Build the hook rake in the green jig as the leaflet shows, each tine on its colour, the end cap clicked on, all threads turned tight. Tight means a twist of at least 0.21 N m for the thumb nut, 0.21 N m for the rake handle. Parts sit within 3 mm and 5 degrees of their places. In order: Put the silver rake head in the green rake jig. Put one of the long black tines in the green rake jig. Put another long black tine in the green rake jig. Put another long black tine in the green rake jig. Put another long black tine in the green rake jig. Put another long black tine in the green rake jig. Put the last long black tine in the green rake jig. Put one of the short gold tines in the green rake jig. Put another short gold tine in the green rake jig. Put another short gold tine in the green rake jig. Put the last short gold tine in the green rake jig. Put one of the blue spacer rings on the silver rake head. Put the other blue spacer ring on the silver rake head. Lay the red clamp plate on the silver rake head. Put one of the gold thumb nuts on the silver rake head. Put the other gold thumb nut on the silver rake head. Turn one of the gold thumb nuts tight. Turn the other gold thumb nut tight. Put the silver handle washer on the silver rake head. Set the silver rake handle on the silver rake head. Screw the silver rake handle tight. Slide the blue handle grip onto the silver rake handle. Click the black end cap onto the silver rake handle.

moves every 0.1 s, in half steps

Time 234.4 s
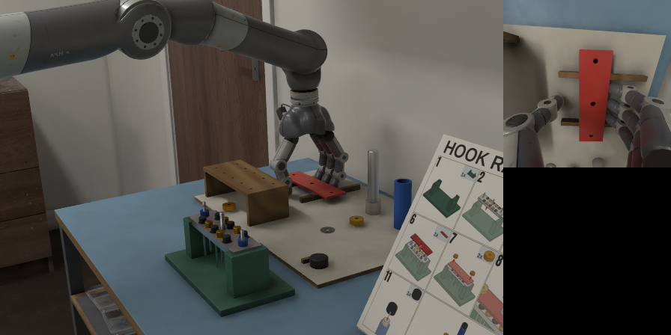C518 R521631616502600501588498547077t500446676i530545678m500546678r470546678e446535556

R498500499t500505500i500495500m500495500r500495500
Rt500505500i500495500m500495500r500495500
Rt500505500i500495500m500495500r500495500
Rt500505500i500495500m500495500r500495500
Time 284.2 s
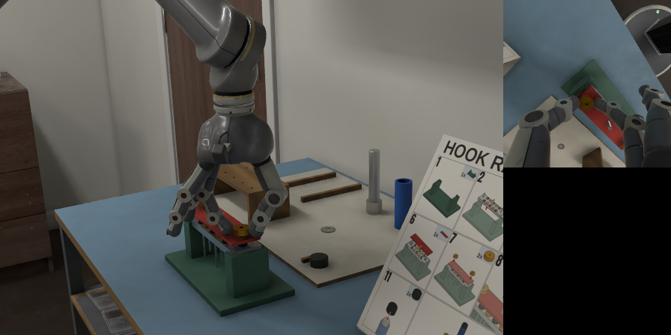C518 R488607504500600500404500527025t500474676i530598675m500522678r470598675e422487557

Rt500496500m500504500
Rt500495499i500513493m500505500r500513493
Rt500497499i500518489r500518489
Rt500498500i500521486r500518489
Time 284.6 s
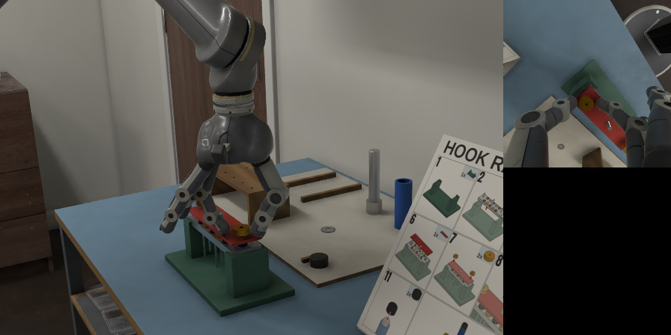C518 R488607504500600500404500527033t500470676i530608670m500527678r470608670e422487557

Rr500514490
Ri500510492r500510492
Rr500506494
R500496500i500504497
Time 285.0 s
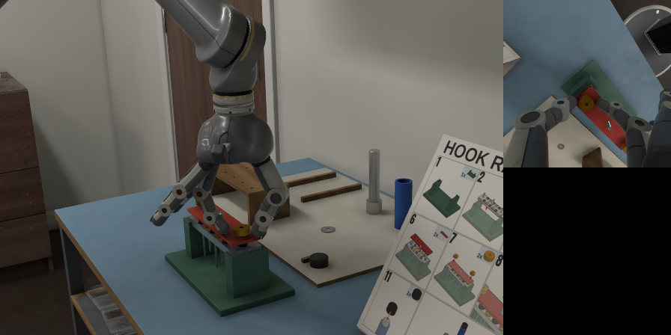C518 R488607504500600500404500527035t500469676i530623659m500528678r470621660e422487557

R500490500r500504496
R500484500500496500500r500505496
R500480500500478500500
R500482500500452500500r500505496
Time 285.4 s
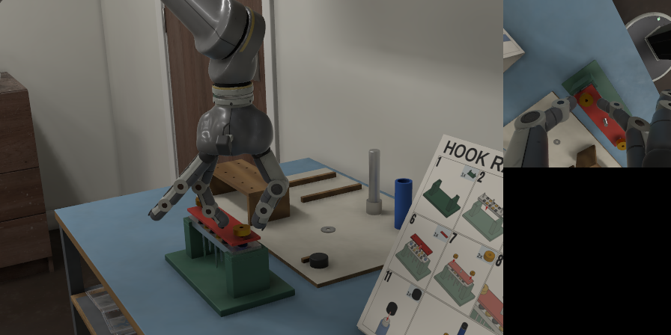C518 R488604504500600499402500519035t500469676i530623658m500528678r470623658e420484556

R500490500499424502500i500502498r500502498
R500496500499404502500
R500500500502394501500
R500500500502392501500r500502498
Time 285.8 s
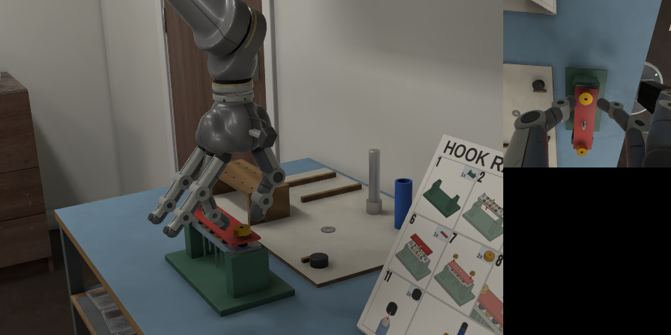C518 R488603504499600499418499443035t500469676i530623659m500528678r470623659e419476546

R500498500500392500500
R500498500500394500500
R500500500502394501500
R500500500502394501500
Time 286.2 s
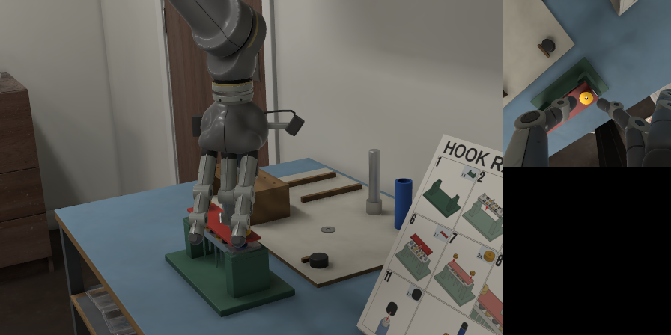C518 R488603504500600499477499403035t500469676i530623659m500528678r470623659e419469534

R500498500500394500500
R500498500500394500500
R500500500500392503500
R500500500500392503500
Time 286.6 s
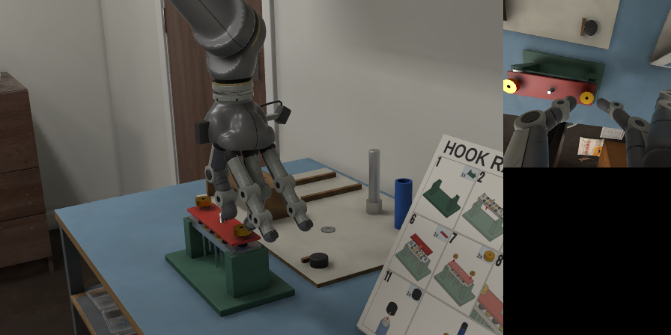C518 R488603504500600499565499424035t500469676i530623659m500528678r470623659e419466524

R500500500502394501500
R498500499502394501500
R498500499500394500500
R500500500500394500500
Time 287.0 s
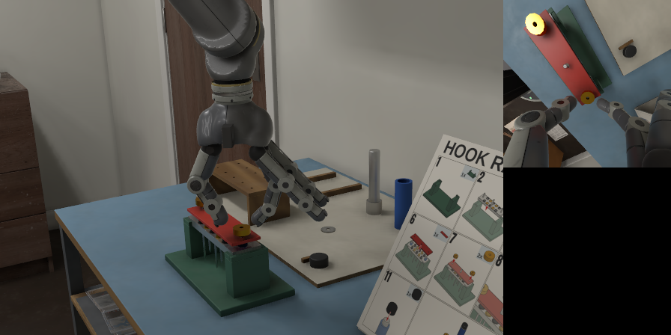C518 R488603504500600499600500497035t500469676i530623659m500528678r470623659e419464516

R500498500502392501500
R500498500500392503500
R500500500499394502500
R500500500500394500500
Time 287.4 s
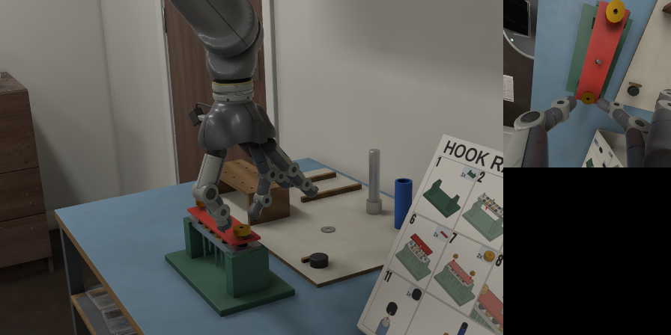C518 R488603504500600499570501572035t500469676i530623659m500528678r470623659e419463508

R500500500502394501500
R498500499502394501500
R500502500502394501500
R500506500499396502500
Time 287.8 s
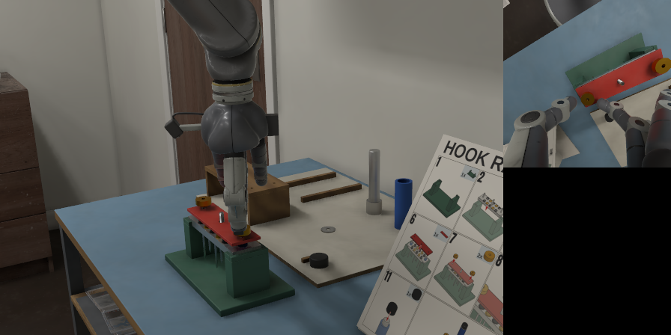C518 R488603504500600499494501600035t500469676i530623659m500528678r470623659e419463501

R500512500500416500500
R500518500500440500500
R500518500500468500500
R502514501
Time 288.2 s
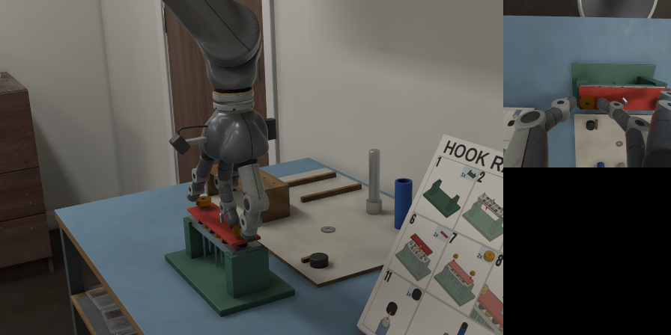C518 R488606504500600499456501590035t500469676i530623659m500528678r470623659e421465497

R500508500
hold
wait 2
Rt500505500i500502498m500497501r500502498
Rm500496501
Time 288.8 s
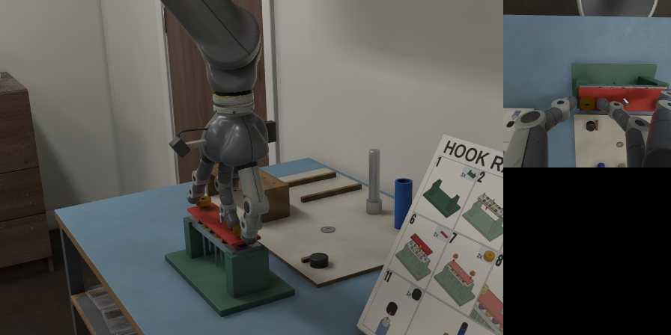C518 R488607504500600499457501590034t500470676i530623659m500527678r470623659e422465497

R500500500500502500500t500505500m500496500
Rt500505500m500494500
Rt500505500m500494500
R500500500500504500500t500505500
